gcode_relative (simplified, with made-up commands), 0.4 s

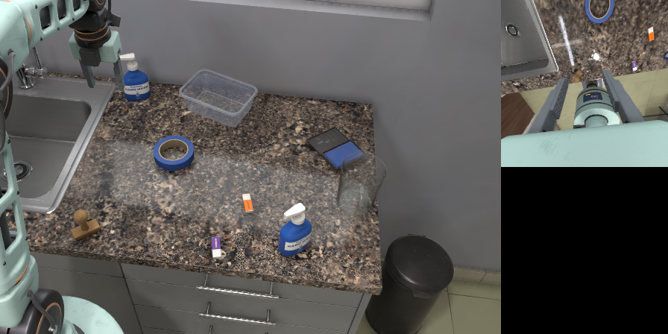R 530 -15 356, 5 0 -100, 0 -100 0, 54. Camera -277 -407 1049, 66 6 -75, 12 -99 2

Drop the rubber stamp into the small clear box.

G91 G1 X-46.4 Y25.1 Z-78.0 A0.0 B-3.4 C0.0 S54.0
